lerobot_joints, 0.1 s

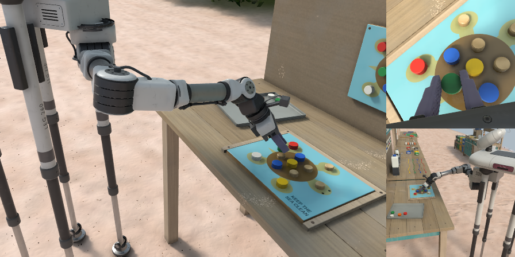R joints 53 95 -99 111 -122 52 55, 841 58 59, 62 19 -76, 29 -96 0, 29. Torso joints 638. Base. Camera 866 -817 570, -30 82 -49, 93 35 3
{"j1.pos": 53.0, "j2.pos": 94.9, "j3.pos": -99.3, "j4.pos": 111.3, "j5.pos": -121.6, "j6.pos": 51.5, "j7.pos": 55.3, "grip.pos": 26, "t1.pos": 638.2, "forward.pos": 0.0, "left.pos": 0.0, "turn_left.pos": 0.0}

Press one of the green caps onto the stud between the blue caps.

{"j1.pos": 53.0, "j2.pos": 94.8, "j3.pos": -99.5, "j4.pos": 111.3, "j5.pos": -121.8, "j6.pos": 51.5, "j7.pos": 55.3, "grip.pos": 0, "t1.pos": 638.3, "forward.pos": 0.0, "left.pos": 0.0, "turn_left.pos": 0.0}
